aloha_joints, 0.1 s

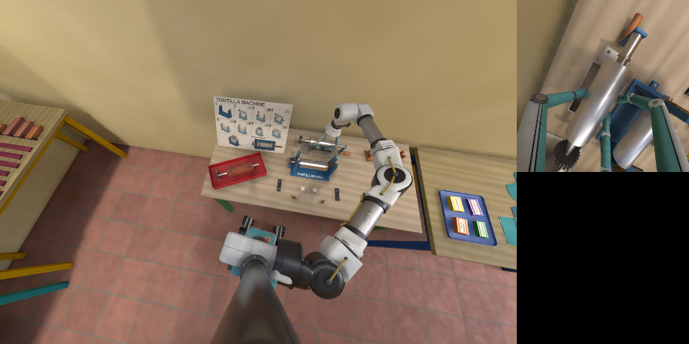R joints 103 30 -115 55 -72 79 15, 701 -215 96, -1 0 -100, -99 -11 1, 47, tips 0 -39 199, 17 18 197, -17 18 197. Torso joints 318. Base. Camera 87 8 1017, 34 11 -93, 28 -96 -1
[1.800, 0.527, -2.002, 0.963, -1.256, 1.380, 0.266, 0.27, 0.000, -0.039, 0.199, 0.017, 0.018, 0.197, -0.017, 0.018, 0.197, 0.318, 0.000, 0.000, 0.000]

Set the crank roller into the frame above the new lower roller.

[1.837, 0.533, -2.000, 0.977, -1.248, 1.409, 0.273, 0.18, 0.000, -0.014, 0.193, 0.004, 0.002, 0.191, -0.005, 0.003, 0.191, 0.319, 0.000, 0.000, 0.000]
